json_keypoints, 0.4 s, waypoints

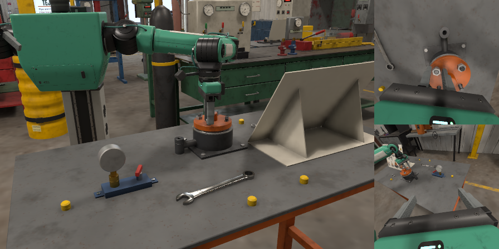R 444 -81 336, 47 70 -53, 82 -58 -4, 110. L 494 521 110, 1 0 -100, -100 -6 -1, 27. Base. Camera 1394 374 426, -94 8 -35, 9 100 -2
{"right": {"points": [387.8, -166.0, 399.7, 391.4, -43.9, 338.7, 497.4, -118.9, 333.4]}, "left": {"points": [491.9, 521.0, 229.6, 470.1, 519.3, 109.3, 517.1, 522.1, 110.0]}, "base": [0.0, 0.0, 0.000]}

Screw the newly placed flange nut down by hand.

{"right": {"points": [387.7, -165.9, 400.0, 391.2, -43.9, 339.0, 497.3, -118.9, 333.6]}, "left": {"points": [491.2, 520.9, 230.4, 480.2, 501.8, 110.1, 505.8, 541.3, 110.8]}, "base": [-0.1, -0.2, 0.000]}
